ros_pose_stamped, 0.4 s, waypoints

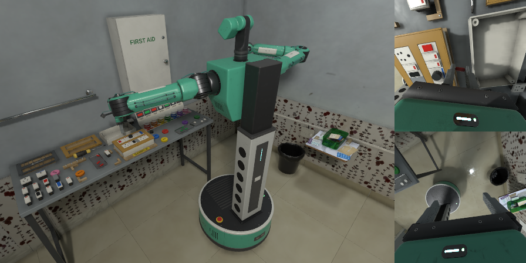R 404 -362 1076, 0 0 -100, -1 -100 0, 110. L 492 631 854, 0 0 -100, 99 -11 0, 25. Base. Camera -867 780 1605, 75 -40 -53, -49 -87 -3
right_pose: {position: {x: 0.4040, y: -0.3619, z: 1.0757}, orientation: {x: 1.000, y: -0.004, z: 0.002, w: 0.002}}
right_gripper: {position: 0.1100}
left_pose: {position: {x: 0.4919, y: 0.6310, z: 0.8536}, orientation: {x: 0.746, y: 0.666, z: -0.002, w: 0.001}}
left_gripper: {position: 0.0254}
base: {forward: 0.0000, left: 0.0000, turn_left: 0.000}

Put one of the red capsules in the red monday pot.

right_pose: {position: {x: 0.4040, y: -0.3620, z: 1.0756}, orientation: {x: 1.000, y: -0.004, z: 0.002, w: 0.001}}
left_pose: {position: {x: 0.5602, y: 0.4826, z: 0.8524}, orientation: {x: 0.785, y: 0.619, z: -0.003, w: 0.002}}
left_gripper: {position: 0.0225}
base: {forward: 0.0000, left: 0.0002, turn_left: 0.000}
